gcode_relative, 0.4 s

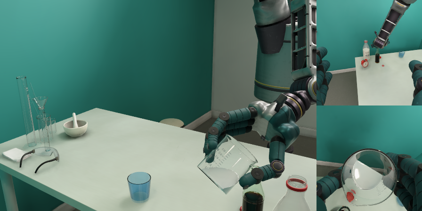R 866 -696 1093, 38 -84 -38, -74 -52 42, 95, tips 0 -63 232, 37 50 234, 0 61 234, -37 52 234. L 577 -16 1329, 54 -82 -16, -84 -55 -2, 202, tips 0 120 232, 37 -117 234, 0 -117 234, -37 -117 234. Camera 1538 -988 1484, -94 16 -31, 17 98 -2

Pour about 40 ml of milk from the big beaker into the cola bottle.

T1 G91 G1 X-0.8 Y5.5 Z1.8 A-5.4 B-0.9 C0.0 S80.2
